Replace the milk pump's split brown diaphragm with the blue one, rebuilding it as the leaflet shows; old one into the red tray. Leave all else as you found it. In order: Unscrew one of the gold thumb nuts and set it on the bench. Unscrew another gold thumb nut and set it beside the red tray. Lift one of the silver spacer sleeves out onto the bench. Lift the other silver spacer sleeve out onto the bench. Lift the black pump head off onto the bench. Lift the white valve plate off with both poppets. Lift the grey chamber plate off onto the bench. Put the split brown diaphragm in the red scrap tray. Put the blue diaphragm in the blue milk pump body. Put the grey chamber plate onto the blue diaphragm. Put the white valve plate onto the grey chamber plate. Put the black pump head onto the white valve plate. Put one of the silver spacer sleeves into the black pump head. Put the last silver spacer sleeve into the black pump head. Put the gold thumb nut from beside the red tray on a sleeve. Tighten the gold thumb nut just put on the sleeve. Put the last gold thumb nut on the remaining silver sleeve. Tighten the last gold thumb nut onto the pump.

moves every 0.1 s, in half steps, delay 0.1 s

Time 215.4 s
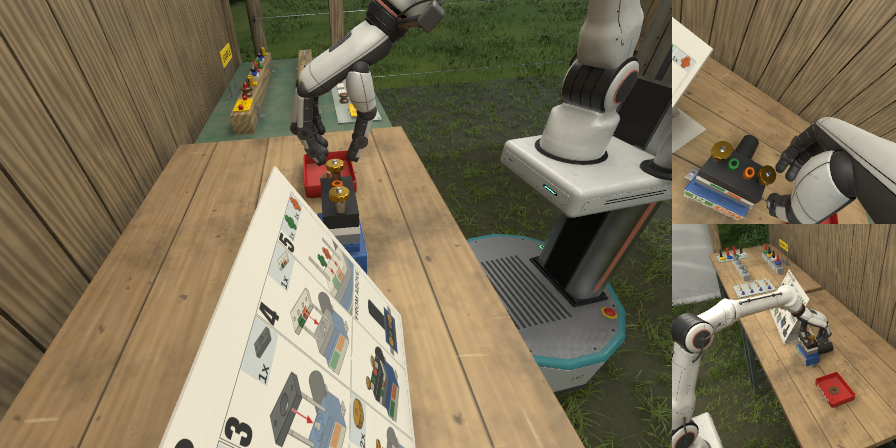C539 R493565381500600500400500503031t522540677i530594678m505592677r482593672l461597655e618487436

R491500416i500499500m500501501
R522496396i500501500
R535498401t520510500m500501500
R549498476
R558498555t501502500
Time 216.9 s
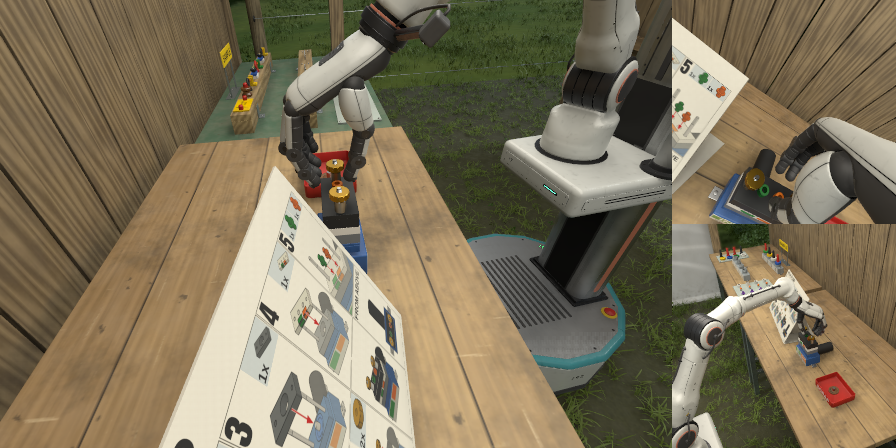C539 R494566362500600501400500502032t520539677i530593678m506592678r482593672l461597655e611494427

R535492598t499500500
R505498609r501490498
R462504587m498485496
R436502537i498488498m500493498r500499500
R451500465i500496500m500499500r500501500
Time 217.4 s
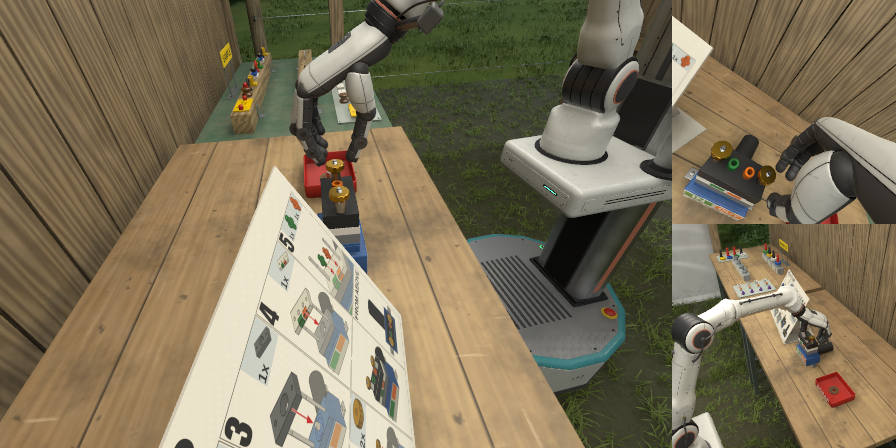C539 R493565381500600500400500503031t522540677i530594678m506592678r482592672l461597655e618487436

R489500415i500499500
R522498396i500501500
R537498402t520508501m500501500
R547498477t513511499
R553498560t502503499
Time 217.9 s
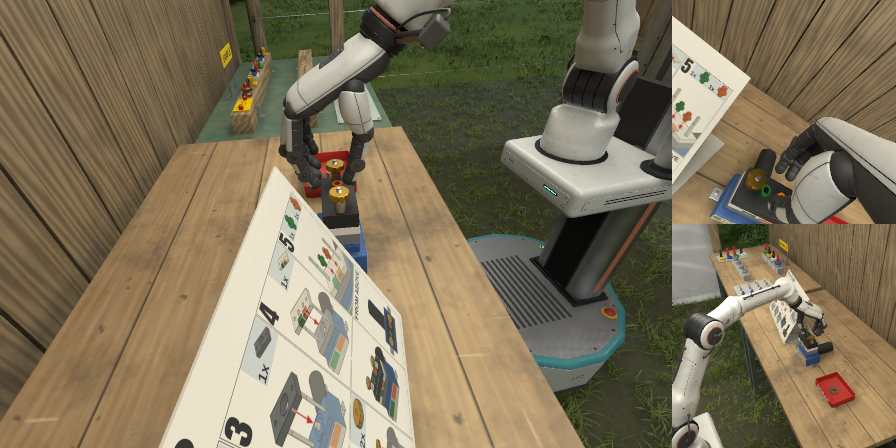C539 R494566362500600501400500503032t522540677i530593678m506592678r482593672l461597655e611494426

R532492606t498500500
R512498615r500492499
R504502577m499487497r500498500
R506502532i498487498m500496499
R504498505i500496500m500499500
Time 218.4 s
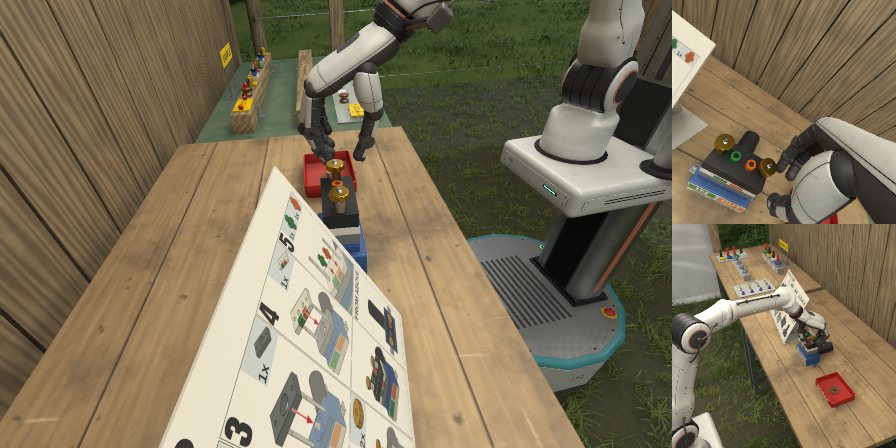C539 R499565382500600499400500503031t521540677i530594678m506592678r482593673l461597655e621486438

Ri500499500m500501500
R502494504t500497500i500504500m500504500r500503500l500503500
R502478504t500492500i500510500m500509500r500509500l500508500
R504456505t500486500i500514500m500514500r500514500l500513500
R521434513t500484500i500516500m500516500r500516500l500516500
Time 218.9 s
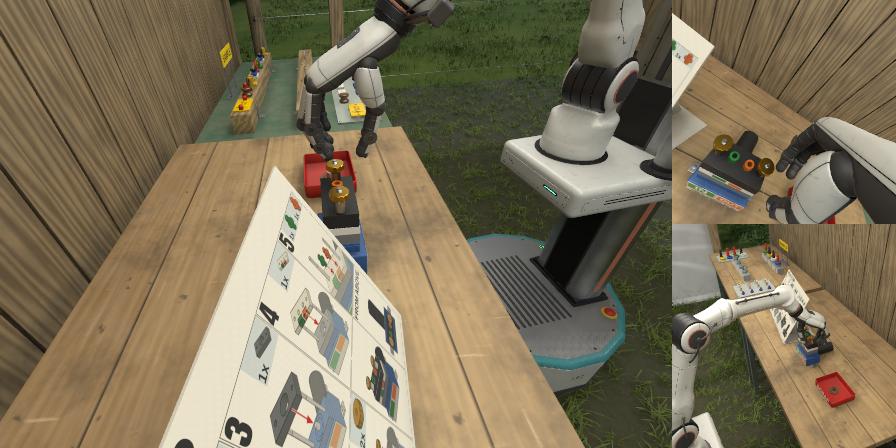C539 R499563382500600500400500503042t521535677i530599678m506598678r482599673l461602655e621486438

R545426522
R571436532
R586458541
R592468544t500499500
R586470541
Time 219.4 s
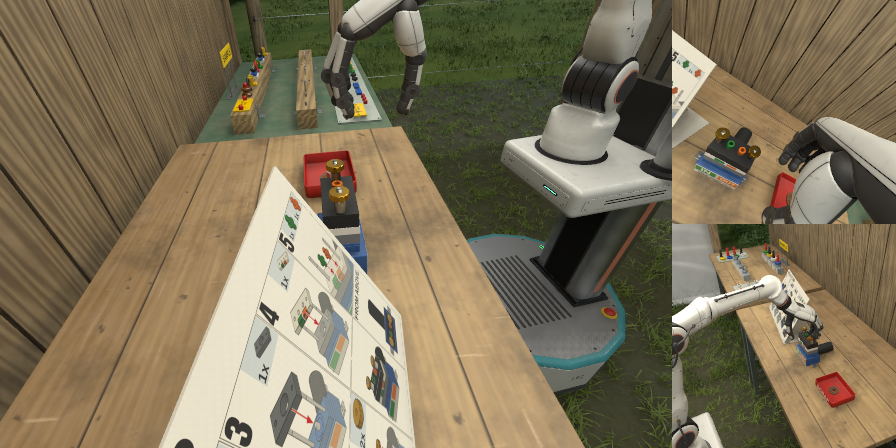C539 R515547390499600500400499503069t521521677i530612678m506612678r482612673l461616655e636480446

R569476533
R547486523
R523494512
hold
hold
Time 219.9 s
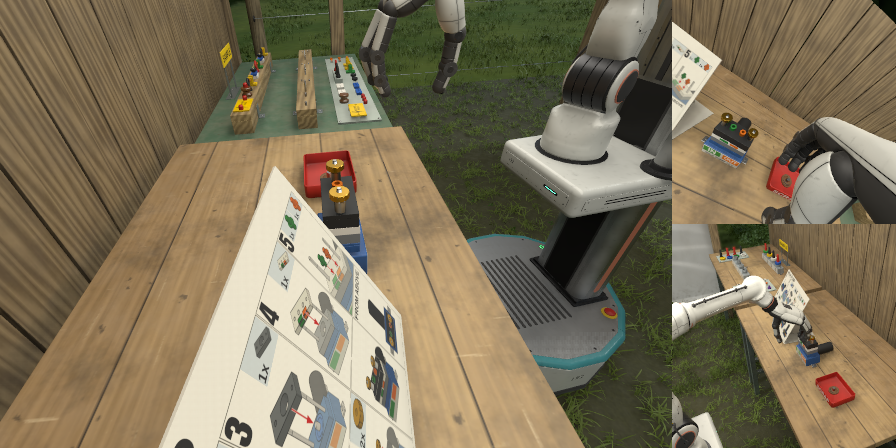C539 R529543396499600500400499503070t521521677i530612678m506612678r482612673l461616655e651478455

hold
hold
hold
R501500502
hold
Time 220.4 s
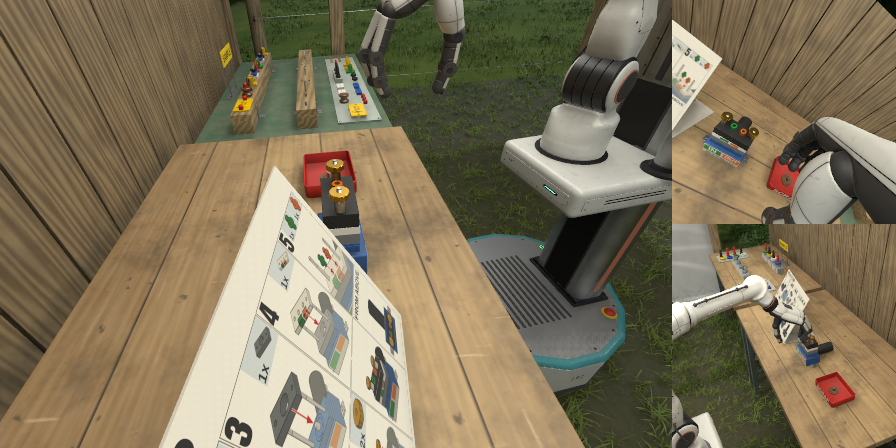C539 R528543396500600500400500503070t521521677i530612678m506612678r482612673l461616655e650478454

hold
hold
hold
hold
hold
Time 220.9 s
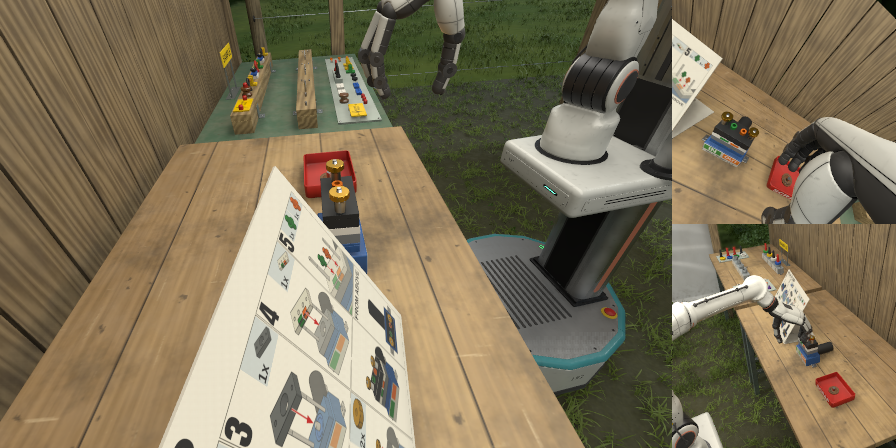C539 R528543396500600500400500503070t521521677i530612678m506612678r482612673l461616655e650478454

done
